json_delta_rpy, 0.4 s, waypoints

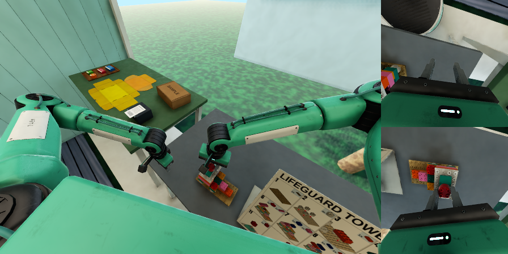R 389 -5 139, 0 -1 -100, 13 99 -1, 30. L 360 217 81, 0 0 -100, 42 91 0, 48. Base. Head 15 48. Camera 129 22 668, 65 17 -74, 26 -97 0

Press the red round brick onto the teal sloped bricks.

{"right": {"position": {"x": 1.7, "y": -1.2, "z": -16.4}, "rotation": {"roll": -0.1, "pitch": -0.2, "yaw": 0.0}, "grip": 0.00}, "left": {"position": {"x": 0.5, "y": 0.0, "z": -0.3}, "rotation": {"roll": 0.1, "pitch": 0.1, "yaw": 0.0}}, "head": {"pan": -0.1, "tilt": 0.0}}
